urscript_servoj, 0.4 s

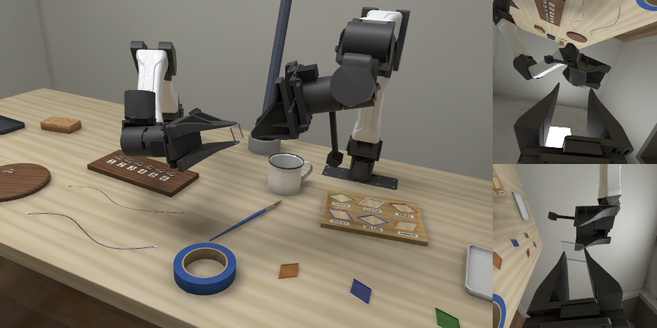R joints 26 46 86 -68 27 110, 460 84 231, -2 98 20, -6 -20 98, 32. L joints 2 21 70 71 16 -65, 450 138 249, 6 -96 -27, 99 9 -10, 52. Camera 1075 344 497, -84 -31 -44, -37 93 4
servoj([0.4515, 0.8020, 1.5064, -1.1883, 0.4681, 1.9150]) # right
rq_move(145) # right
servoj([0.0266, 0.3725, 1.2132, 1.2381, 0.2878, -1.1324]) # left
rq_move(78) # left

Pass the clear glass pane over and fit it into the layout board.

servoj([0.4464, 0.8034, 1.5244, -1.2686, 0.4299, 1.9352]) # right
rq_move(155) # right
servoj([0.0267, 0.3725, 1.2132, 1.2413, 0.2844, -1.1323]) # left
